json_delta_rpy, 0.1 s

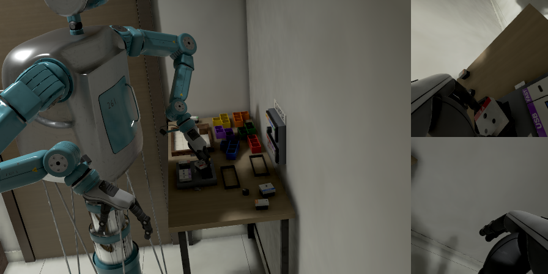R 276 -390 237, 0 0 -100, 100 0 0, 96, tips 15 -12 123, 21 106 124, 4 106 125. L 320 221 78, 22 19 -96, -68 73 -1, 25, tips 15 -19 124, 14 -73 125, 7 -45 63. Base. Camera 683 -1116 841, -23 87 -43, 97 21 -8

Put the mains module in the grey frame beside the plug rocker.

{"left": {"position": {"x": -10.7, "y": 6.3, "z": -0.1}, "rotation": {"roll": 0.2, "pitch": 0.2, "yaw": 8.7}, "grip": 0.10}}
